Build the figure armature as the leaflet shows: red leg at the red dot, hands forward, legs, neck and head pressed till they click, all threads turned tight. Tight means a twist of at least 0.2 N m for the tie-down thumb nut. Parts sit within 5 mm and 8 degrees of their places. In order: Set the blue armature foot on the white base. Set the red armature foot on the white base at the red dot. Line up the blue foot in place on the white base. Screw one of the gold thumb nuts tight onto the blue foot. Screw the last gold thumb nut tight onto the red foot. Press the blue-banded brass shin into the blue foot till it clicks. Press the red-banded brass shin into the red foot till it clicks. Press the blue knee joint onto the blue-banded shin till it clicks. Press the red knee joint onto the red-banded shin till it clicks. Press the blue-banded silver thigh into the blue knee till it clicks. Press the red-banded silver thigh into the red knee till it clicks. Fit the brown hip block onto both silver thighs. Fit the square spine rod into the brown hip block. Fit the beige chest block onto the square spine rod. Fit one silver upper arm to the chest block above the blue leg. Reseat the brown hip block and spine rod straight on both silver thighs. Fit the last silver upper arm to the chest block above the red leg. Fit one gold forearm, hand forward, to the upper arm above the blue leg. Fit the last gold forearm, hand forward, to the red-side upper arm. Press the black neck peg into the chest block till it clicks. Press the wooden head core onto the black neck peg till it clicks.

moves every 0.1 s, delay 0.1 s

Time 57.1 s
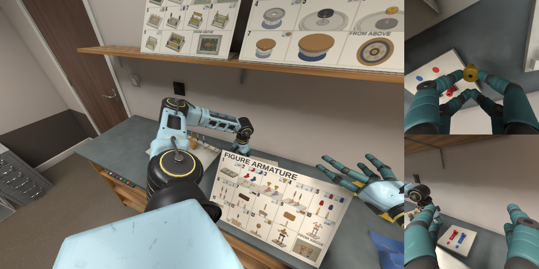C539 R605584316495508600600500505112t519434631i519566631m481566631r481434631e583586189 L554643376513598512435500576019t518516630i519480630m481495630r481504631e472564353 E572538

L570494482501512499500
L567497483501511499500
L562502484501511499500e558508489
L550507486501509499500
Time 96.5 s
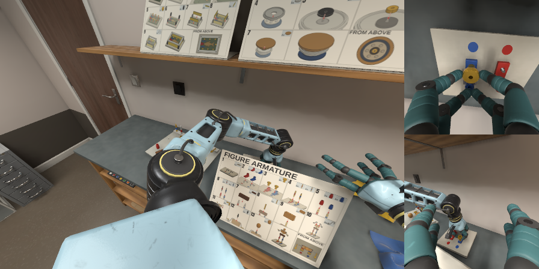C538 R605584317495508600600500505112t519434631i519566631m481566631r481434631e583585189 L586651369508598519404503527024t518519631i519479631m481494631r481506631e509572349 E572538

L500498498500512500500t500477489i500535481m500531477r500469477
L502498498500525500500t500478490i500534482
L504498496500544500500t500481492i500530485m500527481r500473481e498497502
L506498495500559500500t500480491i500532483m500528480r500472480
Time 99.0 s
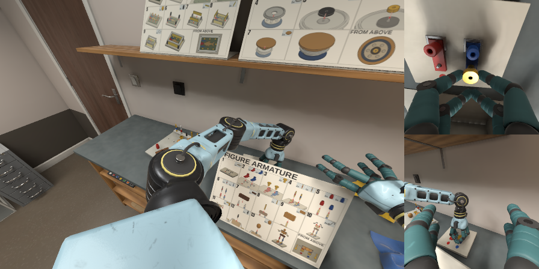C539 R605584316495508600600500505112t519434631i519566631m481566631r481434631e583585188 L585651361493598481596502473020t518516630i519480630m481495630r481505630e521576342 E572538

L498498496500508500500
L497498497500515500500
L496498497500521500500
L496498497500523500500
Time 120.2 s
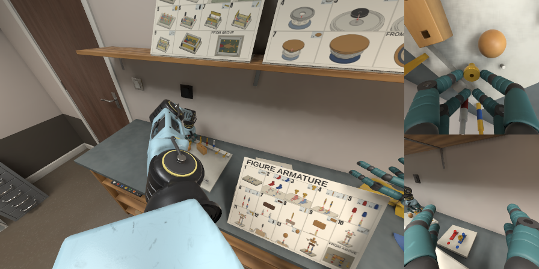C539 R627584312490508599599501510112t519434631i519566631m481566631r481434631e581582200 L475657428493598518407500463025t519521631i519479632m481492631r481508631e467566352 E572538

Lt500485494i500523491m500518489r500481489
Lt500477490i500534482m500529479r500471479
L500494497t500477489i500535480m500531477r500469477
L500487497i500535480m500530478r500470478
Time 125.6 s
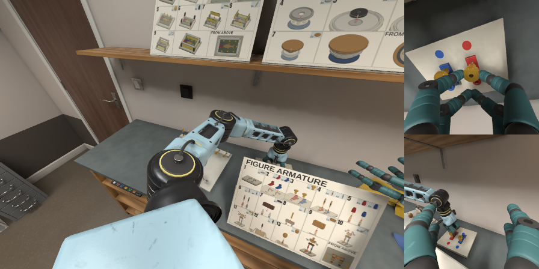C539 R626584312490508599599501510112t519434631i519566631m481566631r481434631e580582200 L593649367513598513418504557019t519517630i519482631m481495630r481505630e512572347 E572538

hold
hold
hold
L501499497500513499500
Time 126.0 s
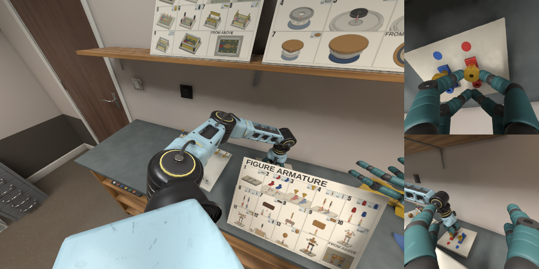C539 R626584312490508599599501510112t519434631i519566631m481566631r481434631e580582200 L593651367514598513418504557019t519517630i519482631m481495630r481505630e513573347 E572538

L502499496500529499500
L503499493500548500500
L504499491500561500500
L503499490500569500500
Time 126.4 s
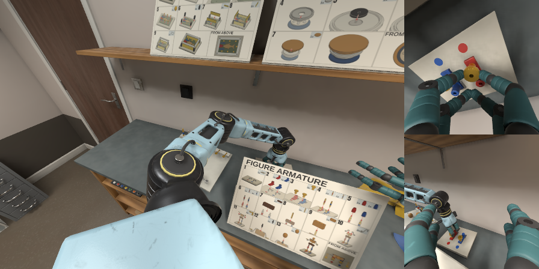C539 R626584312490508599599501510112t519434631i519566631m481566631r481434631e580582200 L594651366517598508437504578019t519517630i519482631m481495630r481505630e512573347 E572538

L501499489500573499500
L499499489500574499500
L497499489500574499500
L495499490500574499500t500480492i500536478
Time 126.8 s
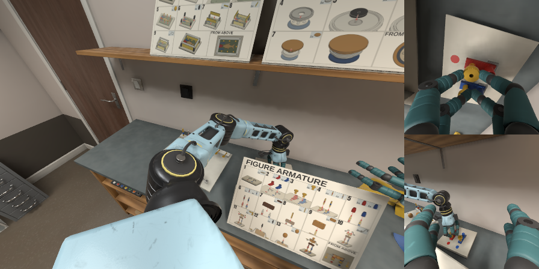C539 R626584312490508599599501510112t519434631i519566631m481566631r481434631e580582200 L595651363518598493516504599019t519517630i519482631m481495630r481505630e513575346 E572538

L493499491500574499500
L492499492500574499500
L490499494500574499500
L490499496500575500500
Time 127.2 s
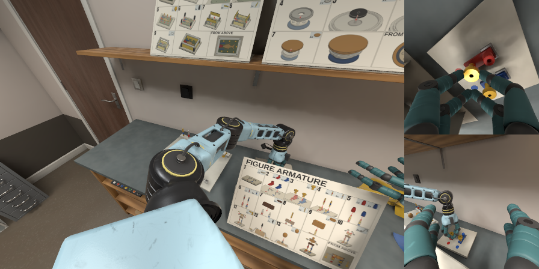C538 R626584312490508599599501510112t519434631i519566631m481566631r481434631e580582201 L593651360507598482586504551019t519518630i519482631m481495630r481505630e519577343 E572538

L490499499500575500500
L490499501500574500500
L490499503500574500500
L492499505501574499500
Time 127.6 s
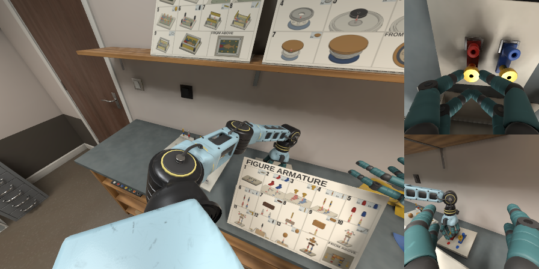C538 R626584313490508599599500510112t519434631i519566631m481566631r481434631e580582201 L589651360490598483594503466019t519518630i519482631m481495630r481505630e527577338 E572538

L493499506501575499500
L495499507500575499500
L497499508500575500500
L499499508500574500500e494492507
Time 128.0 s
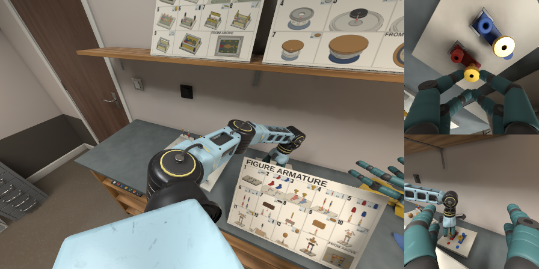C538 R626584313490508599599500510112t519434631i519566631m481566631r481434631e580582201 L586651362482598496534503406019t519518630i519482631m481495630r481505630e527576338 E572538

L501499508501574500500
L503499508501574500500
L505499507500573499500
L506499505500566500500
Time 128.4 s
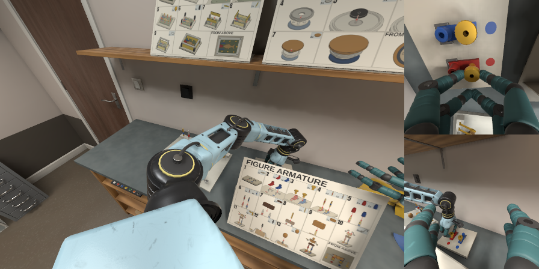C539 R626585312490508599599501510112t519434631i519566631m481566631r481434631e580582200 L587651366486598512450503414019t519518630i519482630m481495630r481505630e523573341 E572538

L505499503500555500500
L504499500500536500500
hold
L500499498
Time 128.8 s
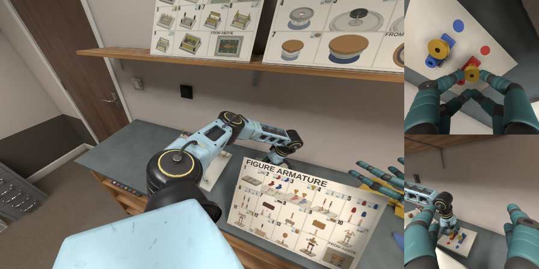C539 R626585312490508599599501510112t519434631i519566631m481566631r481434631e580582200 L589651368496598519407503465019t519518630i519482630m481495630r481505630e519572344 E572538

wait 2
Lt500484494i501528485m500523485r500477485
L499497498500498499500t500494498i500510496m500508496r500492496
L497495497500487500500t500501500i500499500m500499500r500501500
L496492496500472500500t500503500i500497500m500497500r500503500
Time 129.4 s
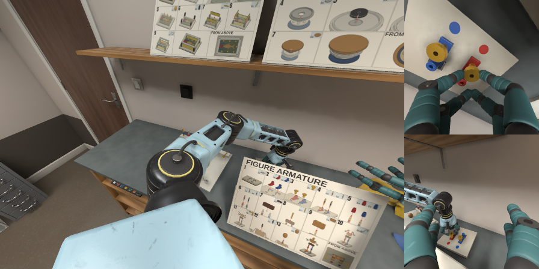C539 R626585312490508599599501510112t519434631i519566631m481566631r481434631e580582200 L589651367497598518405503469020t519518630i519482630m481495630r481505630e518572344 E572538

L495491494501454500500t500505500i500496500m500495500r500505500
L494491493501440500500t500509500i500492500m500484500r500516500
L493495491501432500500i500494500m500484501r500516501
L494497490500428500500t500502501i500498500
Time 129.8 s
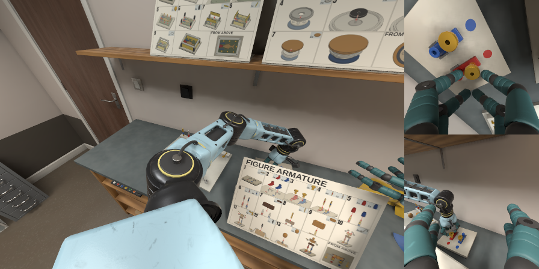C538 R626584312490508599599501510112t519434631i519566631m481566631r481434631e580582200 L587649366490598516429504430030t519524630i519477631m481489630r481511630e520572343 E572538

L496499490500428500500t500498500
L499499489500428501500m500497500r500503500
L501499489501428501500t500498500m500498500r500502500
L503499489501427501500
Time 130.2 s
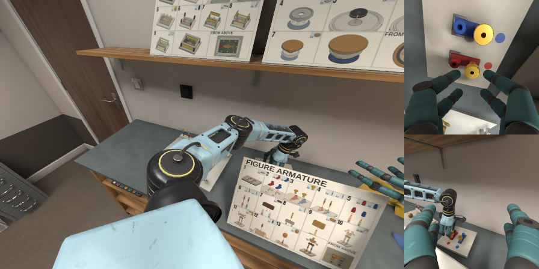C539 R626585312490508599599501510112t519434631i519566631m481566631r481434631e580582200 L586648363482598502506503400035t519526631i519475631m481477631r481523631e525574339 E572538

L504499490501427500500
L505499492500428500500
L506499494500428500500
L507498496500428500500
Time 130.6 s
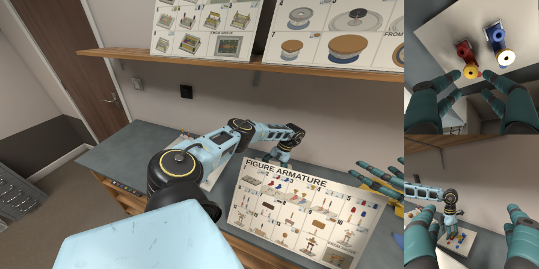C538 R626585312490508599599501510112t519434631i519566631m481566631r481434631e580582200 L588648360486598487580503440034t519525631i519475631m481475631r481525631e526575338 E572538

L508498498500427500500
L508499499500427500500
L507499501500427500500e484497513
L507499503500428500500
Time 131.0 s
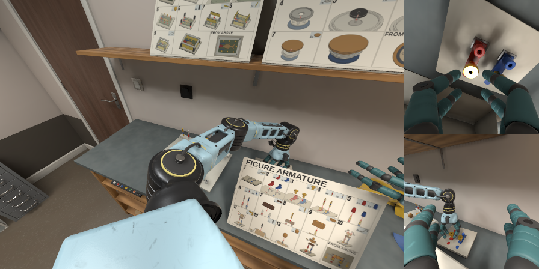C539 R626585312490508599599501510112t519434631i519566631m481566631r481434631e580582200 L591648359501598481598504521034t519525631i519475631m481475631r481525631e521576342 E572538

L505498505500428500500
L504498507500427500500
L501499508500427500500
L500499508500427500500
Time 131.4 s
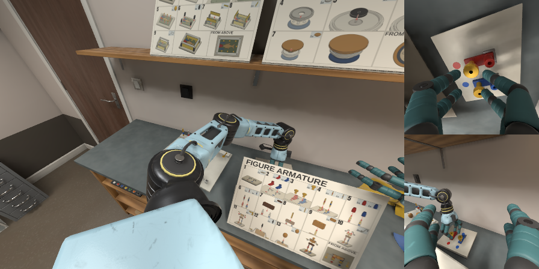C539 R626584312490508599599501510112t519434631i519566631m481566631r481434631e580582200 L594648362515598488547503588034t519525631i519475631m481475631r481525631e515574346 E572538

L498499508500427500500
L496499507500427500500
L494501507500427499500
L493504506500429500500
